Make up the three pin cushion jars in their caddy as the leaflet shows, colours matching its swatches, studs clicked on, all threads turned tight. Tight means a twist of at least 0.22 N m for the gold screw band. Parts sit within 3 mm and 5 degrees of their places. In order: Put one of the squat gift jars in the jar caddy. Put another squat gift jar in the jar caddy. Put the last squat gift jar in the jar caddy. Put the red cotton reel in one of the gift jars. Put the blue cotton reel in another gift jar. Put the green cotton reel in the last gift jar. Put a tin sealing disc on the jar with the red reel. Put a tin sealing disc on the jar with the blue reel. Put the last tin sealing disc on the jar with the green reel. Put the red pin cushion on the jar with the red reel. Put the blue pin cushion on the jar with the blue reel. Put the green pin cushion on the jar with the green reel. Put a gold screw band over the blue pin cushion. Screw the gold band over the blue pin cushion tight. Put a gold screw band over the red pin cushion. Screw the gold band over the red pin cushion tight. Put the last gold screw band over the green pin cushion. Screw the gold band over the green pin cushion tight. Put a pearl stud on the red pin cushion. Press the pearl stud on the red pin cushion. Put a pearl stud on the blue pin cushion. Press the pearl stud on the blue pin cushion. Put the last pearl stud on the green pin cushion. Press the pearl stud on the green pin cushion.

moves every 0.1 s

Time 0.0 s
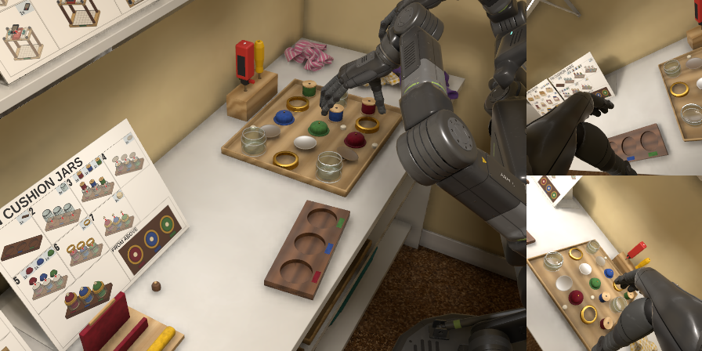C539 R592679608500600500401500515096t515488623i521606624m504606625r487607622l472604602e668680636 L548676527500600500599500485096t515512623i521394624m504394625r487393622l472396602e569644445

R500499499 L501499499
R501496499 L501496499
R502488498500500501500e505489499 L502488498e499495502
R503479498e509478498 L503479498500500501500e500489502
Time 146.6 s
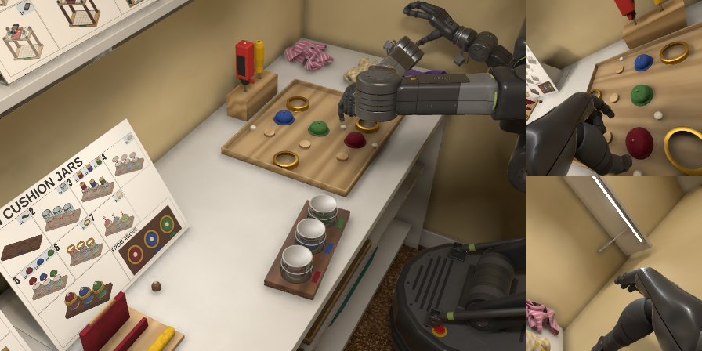C539 R618712698430541559457410511096t515488623i521606624m504606625r487607622l472604602e724747636 L565735606500600499600500505044t515493624i515413625m506457575r490460566l478461560e562674535

hold
L500501499
L500499500
hold
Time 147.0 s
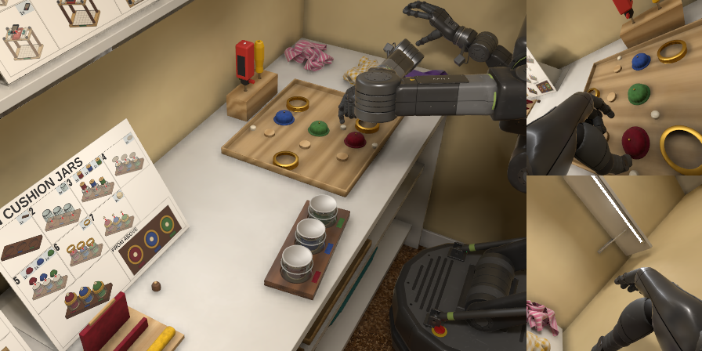C539 R618712698430541559457410511096t515488623i521606624m504606625r487607622l472604602e724747636 L565736606500600499600500505044t515493624i515413625m506457575r490460566l478461560e562675535

L500504500
L500512499
L501521499
L500525499
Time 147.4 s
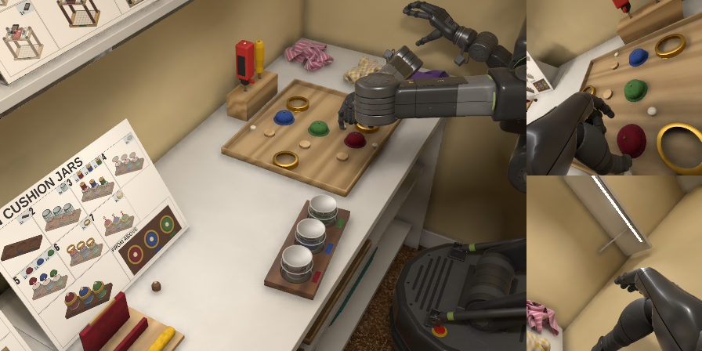C539 R618712698430541559457410511096t515488623i521606624m504606625r487607622l472604602e724747636 L565742606500600499600500505044t515493624i515413625m506457575r490460566l478461560e562678536

L500524499
L500520499
L500514500
L500509500
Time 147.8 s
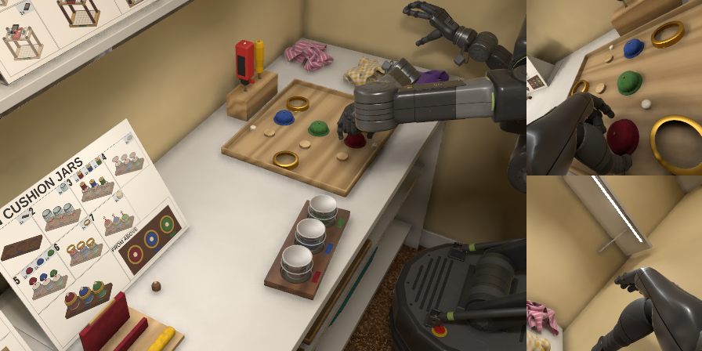C539 R618712698430541559457410511096t515488623i521606624m504606625r487607622l472604602e724747636 L565750606500600499600500505044t515493624i515413625m506457575r490460566l478461560e562682536

L500505500
hold
hold
Lt500497500i500503500
L500499500500500499500t500491500i500509500
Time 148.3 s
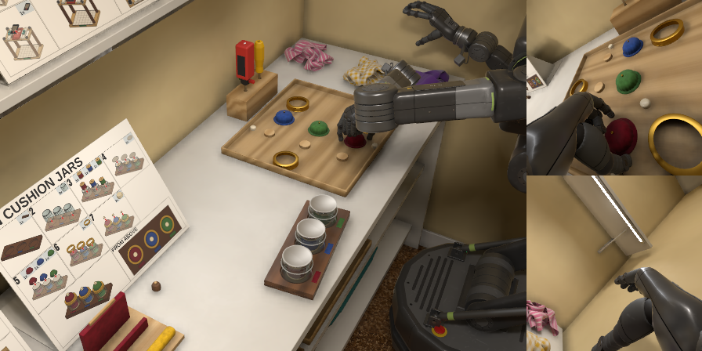C539 R618712698430541559457410511096t515488623i521606624m504606625r487607622l472604602e724747636 L565751606500600500600500505043t515493624i515413625m506457575r490460566l478461560e563683536

Lt500488500i500512500
Lt500497500i500503500m500500499
Lt500495500i501504500m500500497r500500497l501500497
hold
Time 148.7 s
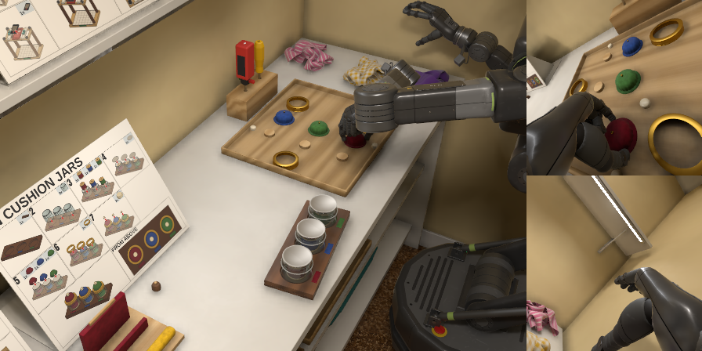C539 R618712698430541559457410511096t515488623i521606624m504606625r487607622l472604602e724747636 L565751606501600499600500505032t515485624i515421625m506457573r490460565l478461559e563683536

Lt500495500i500505500m500500497r500500497
Lt500494499i500506499m500500497r500500497l500500498
Lm500500497l500499498
Lt501494499i501506499m500500497r500499497l500499498
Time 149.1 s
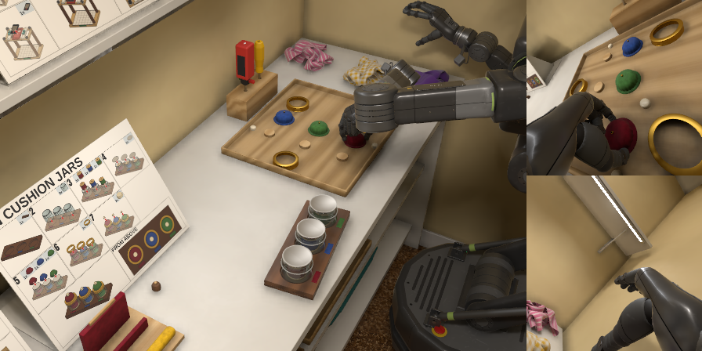C539 R618712698430541559457410511096t515488623i521606624m504606625r487607622l472604602e724747636 L565751606500600499600500505030t515484624i515422625m506457569r490460561l479461555e563683536

Lm500500497
Lm500499498l500499499
hold
L500500499
L500500498
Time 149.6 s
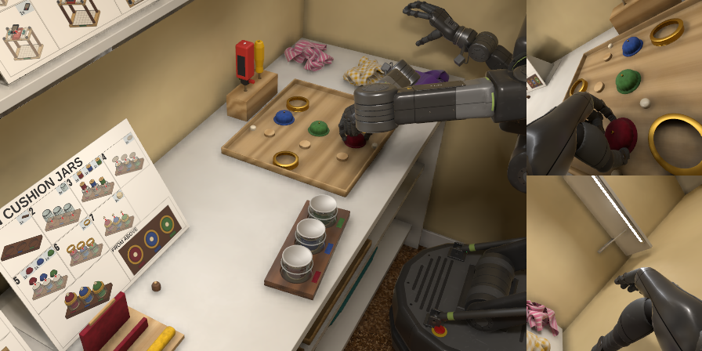C539 R618712698430541559457410511096t515488623i521606624m504606625r487607622l472604602e724747636 L565751606500600499600500505030t515484624i515422625m506456566r490459559l478459554e563683536

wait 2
L500499500
hold
L500495500
L500487500
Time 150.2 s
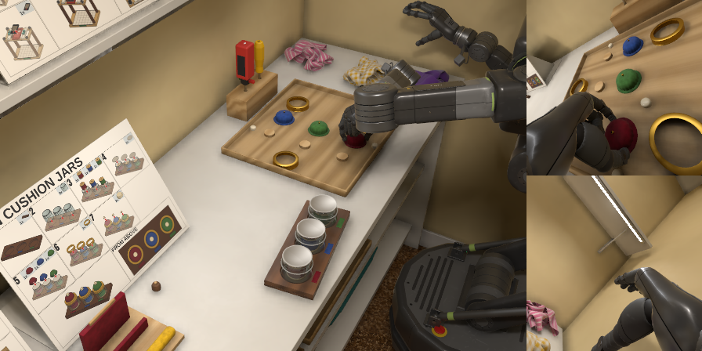C539 R618712698430541559457410511096t515488623i521606624m504606625r487607622l472604602e724747636 L565751605501600499600500505030t516484624i515422625m506456566r490459559l478459554e562683536

L500475499
L499463498500499500500
L496457490500497500500
L491460477500496500500
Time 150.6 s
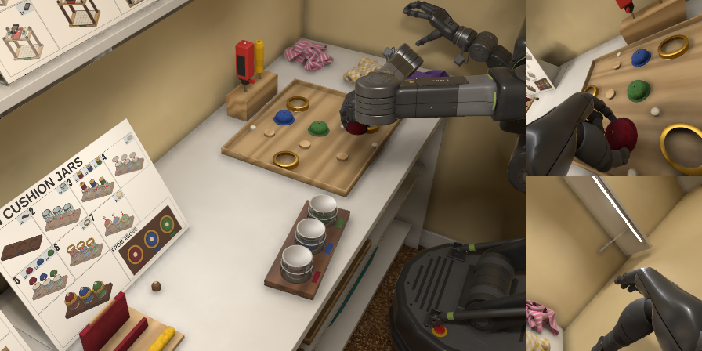C539 R618712698430541559457410511096t515488623i521606624m504606625r487607622l472604602e724747636 L565739605500600500600500506030t516484624i515422625m506456566r490459559l478459554e562675533

L486471463500495500500
L482484453500495500500
L481494449500495500500
L480497448500494500500
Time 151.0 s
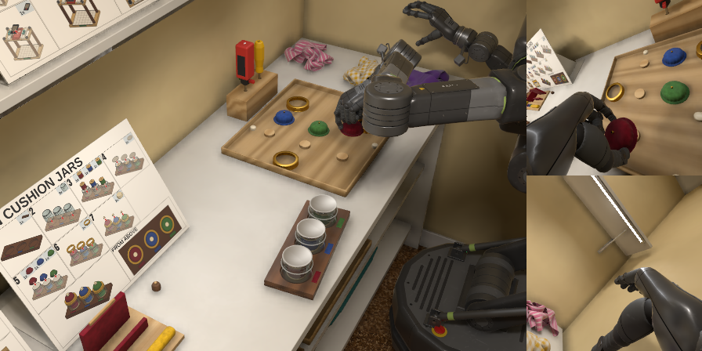C539 R618712698430541559457410511096t515488623i521606624m504606625r487607622l472604602e724747636 L559729589500600500599500513030t516484624i515422625m506456566r490459559l478459554e564670514

L481498448500494500500
L481498448499495500500
L480497448499495500500
L480497449500495500500
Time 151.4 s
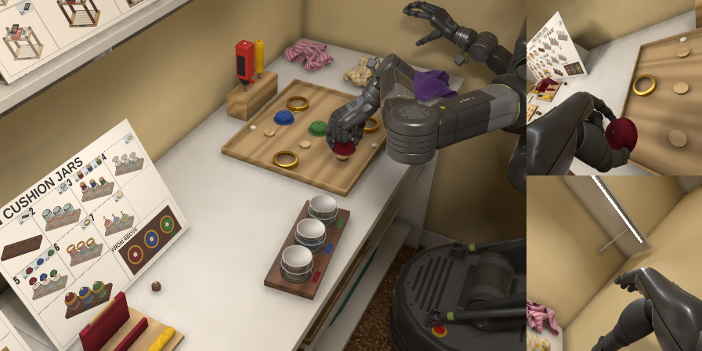C539 R618712698430541559457410511096t515488623i521606624m504606625r487607622l472604602e724747636 L550728564500600500598500522030t516484624i515422625m506456566r490459559l478459554e574670491

L480497448500494500500
L480497448500494500500
L480497450500495500500
L480497450499495501500
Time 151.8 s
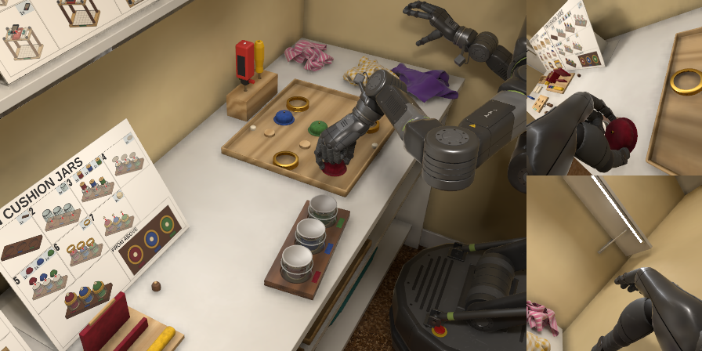C539 R618711698430541559457410511096t515488623i521606624m504606625r487607622l472604602e724747636 L543727545500600501596499529030t516484624i515422625m506456566r490459559l478459554e588671474

L480497448499496501500
L481497449
L480497449
L480497450
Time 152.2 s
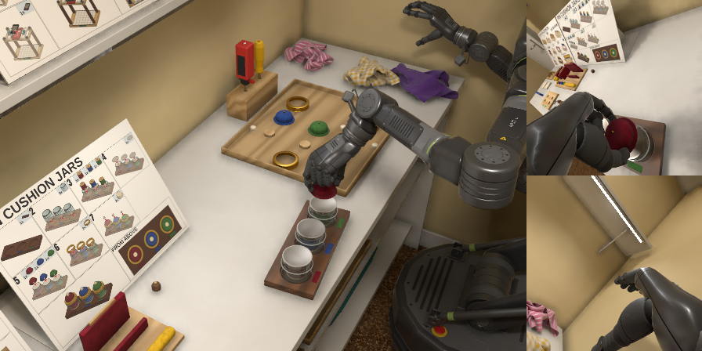C539 R618711698430541559457410511096t515488623i521606624m504606625r487607622l472604602e724747636 L534726520500600500595500532030t516484624i515422625m506456566r490459559l478459554e602672463

L480497449
L480496449e524503488
L480497450e519504490
L480497451e515504493
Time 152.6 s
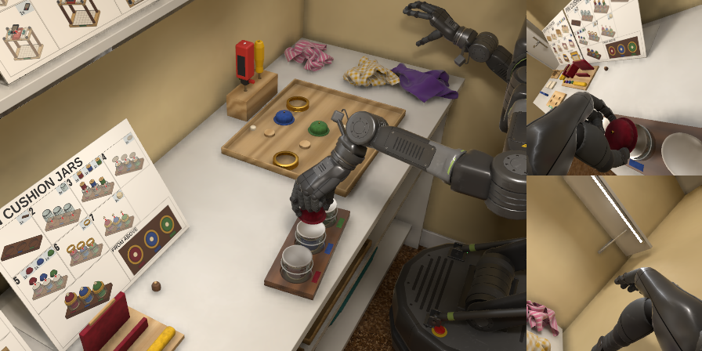C539 R618712698430541559457410511096t515488623i521606624m504606625r487607622l472604602e724748636 L526725499500600500595500532030t516484624i515422625m506456566r490459559l478459554e612673458

L482497454e511502495
L485497462e507501496
L489497472e503500498
L492498483e501500499
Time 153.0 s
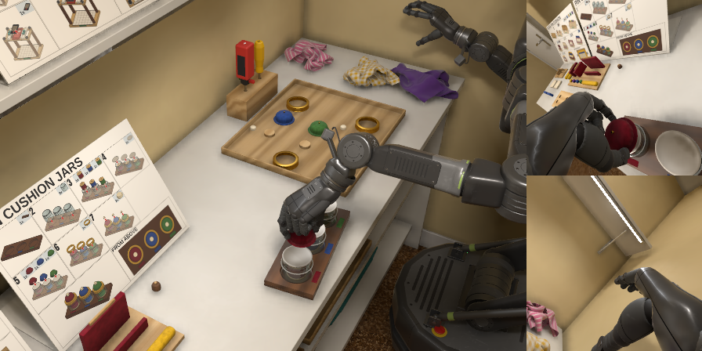C539 R618711698430541559457410511096t515488623i521606624m504606625r487607622l472604602e724748636 L520724483500600500595500532030t516484624i515422625m506456566r490459559l478459554e615674457

L496499491e500501500
hold
hold
hold
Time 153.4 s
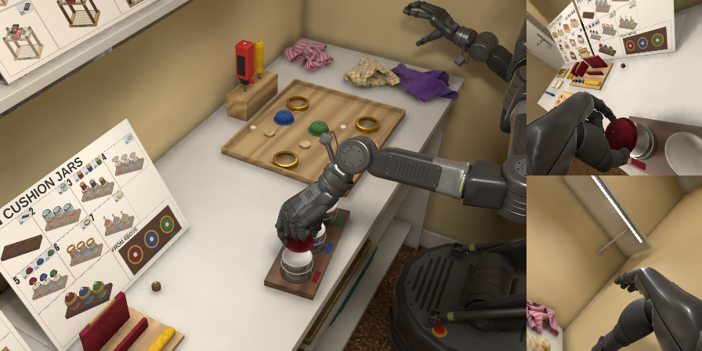C539 R618711698430541559457410511096t515488623i521606624m504606625r487607622l472604602e724748636 L519724479500600500595500533030t516484624i515422625m506456566r490459559l478459554e615674457

hold
hold
L499499503
hold
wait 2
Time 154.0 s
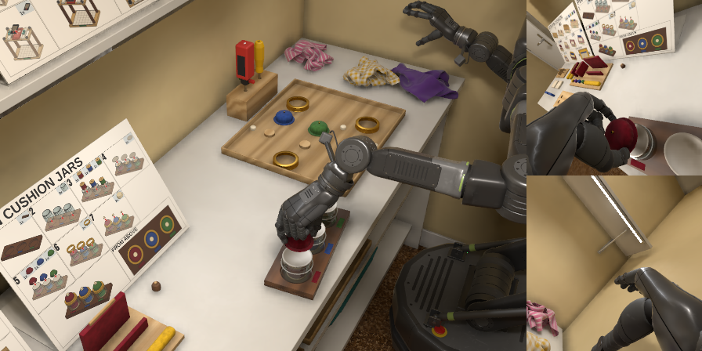C539 R618711698430541559457410511096t515488623i521606624m504606625r487607622l472604602e724748636 L519724479500600500595500533030t516484624i515422625m506456566r490459559l478459554e615674457

L499506502
L499514502
L499519502500500499500
L499520501
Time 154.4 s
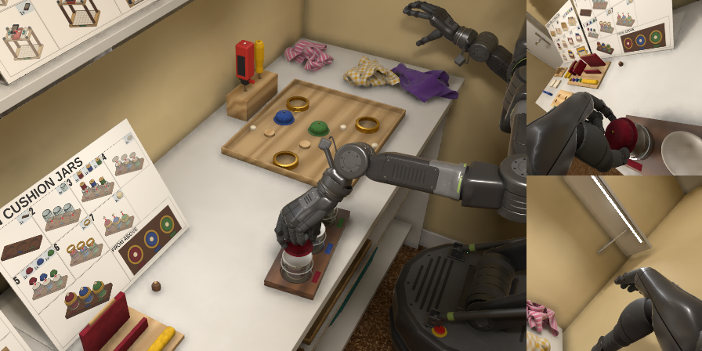C539 R618711698430541559457410511096t515488623i521606624m504606625r487607622l472604602e724748636 L519729480500600500595500533030t516484624i515422625m506456566r490459559l478459554e614674457

L499517501
L500512501
L500507502
L500504502
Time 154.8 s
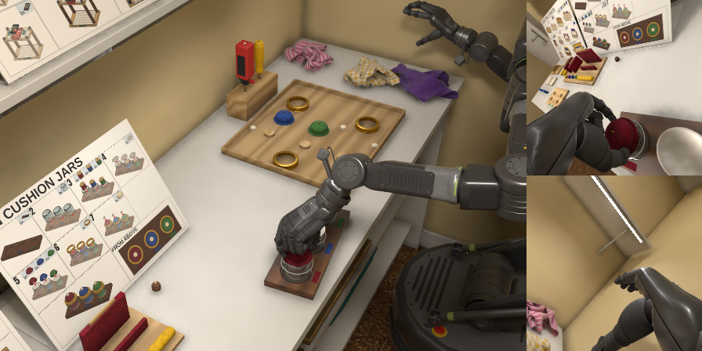C539 R618711698430541559457410511096t515488623i521606624m504606625r487607622l472604602e724748636 L518735480500600500595500533030t516484624i515422625m506456566r490459559l478459554e613673457

hold
hold
L500500501
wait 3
Lt500497500i500503500
Lt500501500i500501500
Li500499500
Lt500502500i500498500
Lt500502500i500498500
Lt500503500i500497500
Lt500506500i500495500m500501503r500500502l500500502
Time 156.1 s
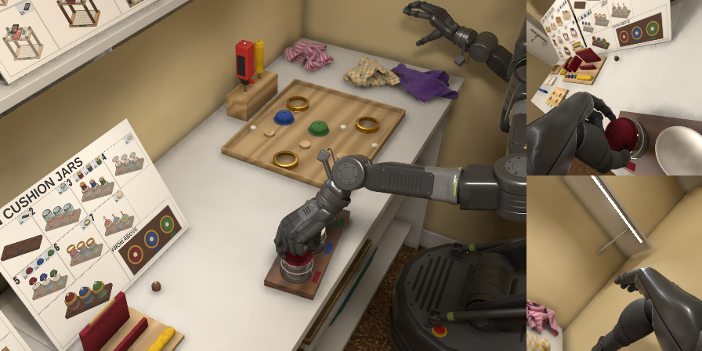C539 R618711698430541559457410511096t515488623i521606624m504606625r487607622l472604602e724748636 L519736480500600500595500533034t515487624i515420625m506456566r490459559l478459554e613673457

Li500495500m500501505
Lm500500506
Lm500500504r500500502l500500502
Lm500500503
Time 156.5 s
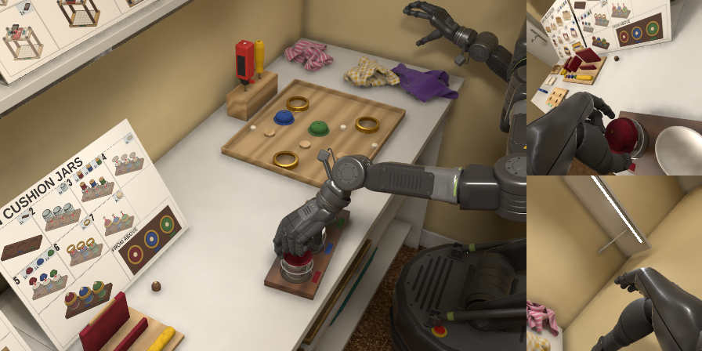C539 R618711698430541559457410511096t515488623i521606624m504606625r487607622l472604602e724748636 L519736480500600500595500533042t516492624i515415625m506456573r490459562l478459557e613673457

Lr500500502
L499494502r500500502l500500501
L499484503r500500502
L499474512t500501500i500498500
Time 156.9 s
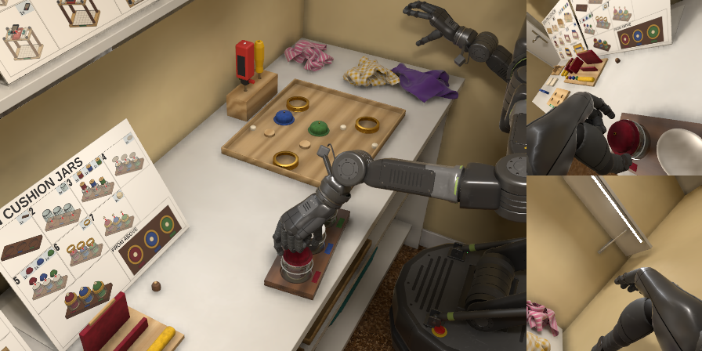C539 R618711698430541559457410511096t515488623i521606624m504606625r487607622l472604602e724748636 L518732480500600500595500533042t516492624i515414625m506457574r490459565l478459558e614673457

L499469526r500501501l501501501
L499473542500500500500r500501501
L499485552
L498496556
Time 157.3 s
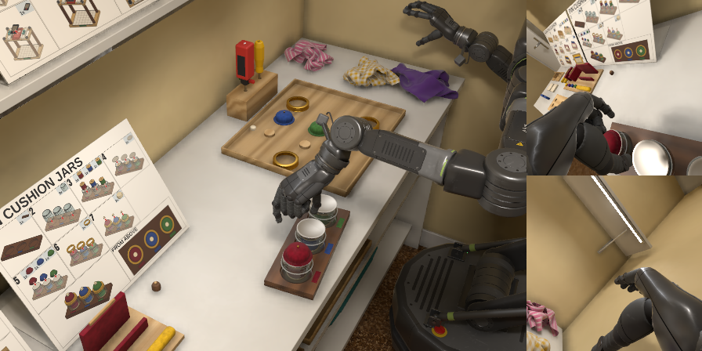C539 R618711698430541559457410511096t515488623i521606624m504606625r487607622l472604602e724748636 L518723495500600500595500533044t516493624i515413625m506457574r490460566l478460559e608672460

L498500558l500501501
L499500558
L499499557t499501500e466494522
L499499557
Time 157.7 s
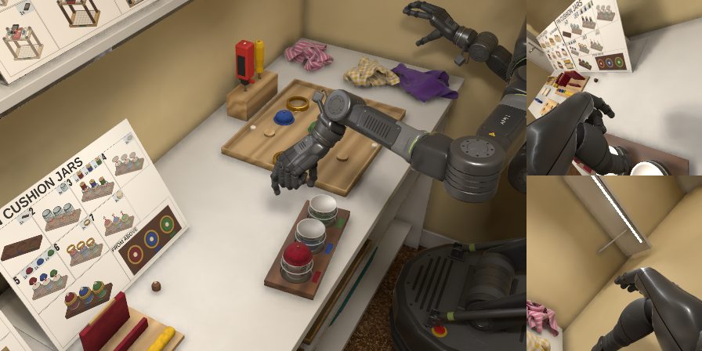C539 R618711698430541559457410511096t515488623i521606624m504606625r487607622l472604602e724748636 L518723521500600500594500533044t515494624i515413625m506457574r490460566l478461560e595671468

L498498558
L499500557
L499499557
L499499557
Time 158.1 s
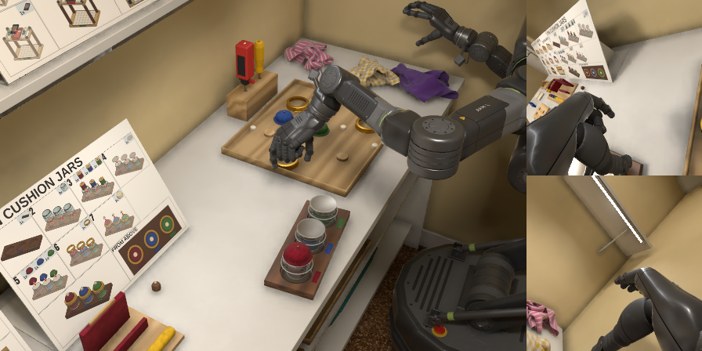C539 R618712698430541559457410511096t515488623i521606624m504606625r487607622l472604602e724748636 L517723545500600500594500533044t515494624i515413625m506457574r490460566l478461560e580669482

L499500557e471496542
L499499557e474495544
L500498557e476495548
L500499557
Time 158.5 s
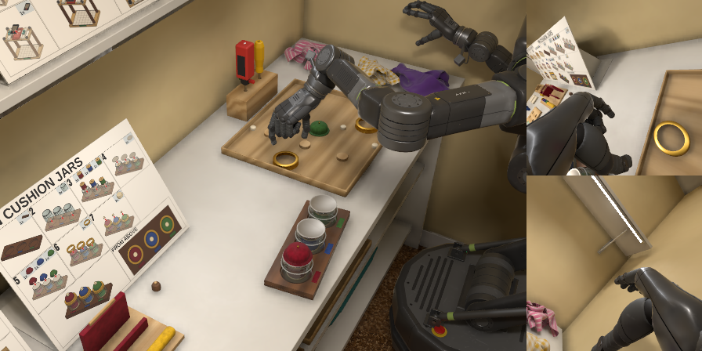C539 R618712698430541559457410511096t515488623i521606624m504606625r487607622l472604602e724747636 L516723568500600500594500533044t515494624i515413625m506457574r490460566l478461560e569668500

L499500556
L499499557
L499499557
L500499557
